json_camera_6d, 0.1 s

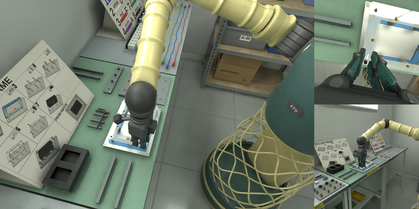R -58 128 718, -7 63 77, 32 -72 61, 18. Base. Camera 1568, 6 -63 -77
{"arm": {"position": [-0.058, 0.128, 0.718], "rotation": [-0.944, -0.291, 0.156, 0.323, -0.721, 0.613], "gripper": 0.018}, "base": [0.000, 0.000, 0.000]}

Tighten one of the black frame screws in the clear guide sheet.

{"arm": {"position": [-0.058, 0.132, 0.715], "rotation": [-0.991, 0.048, -0.123, -0.115, -0.775, 0.621], "gripper": 0.018}, "base": [0.000, 0.000, 0.000]}
